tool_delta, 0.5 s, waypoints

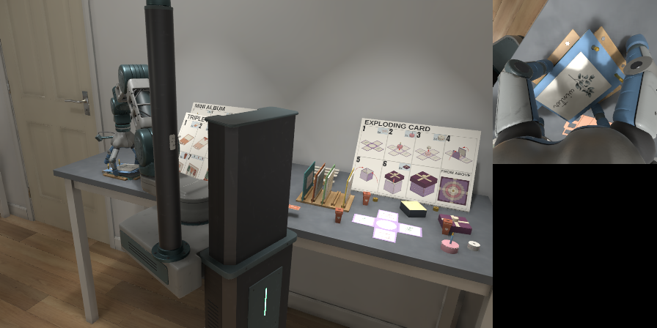R -495 527 1407, 0 100 0, 41 0 91, 107, tips 0 -63 158, 111 0 148, 0 63 158, -112 0 148. Base. Camera 557, 1 33 94, 100 -3 0

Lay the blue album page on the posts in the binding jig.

R500500503500500500485t500503500i500500500m500496500r500500500 B500500500
